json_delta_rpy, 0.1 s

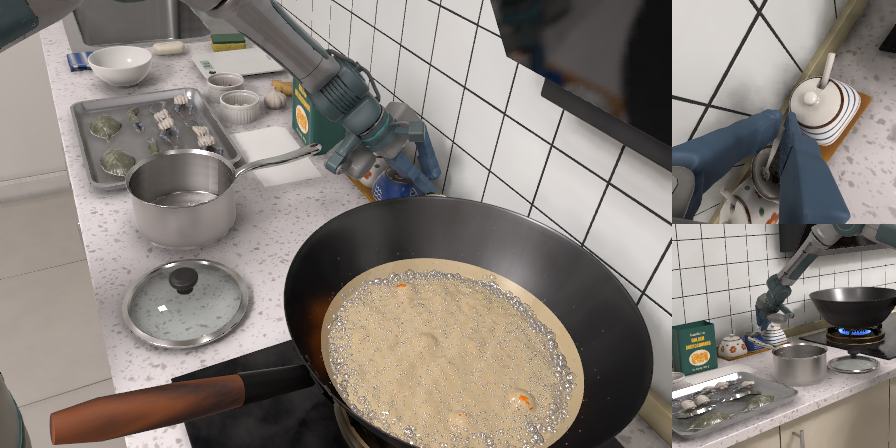R 692 -507 947, 34 -61 -72, -72 33 -62, 5. Camera -142 -592 1470, 76 22 -61, 32 -94 6

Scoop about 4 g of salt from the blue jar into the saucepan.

{"arm": {"position": {"x": -6.2, "y": 0.7, "z": 5.8}, "rotation": {"roll": 0.6, "pitch": -0.9, "yaw": -2.0}, "grip": 0.00}}
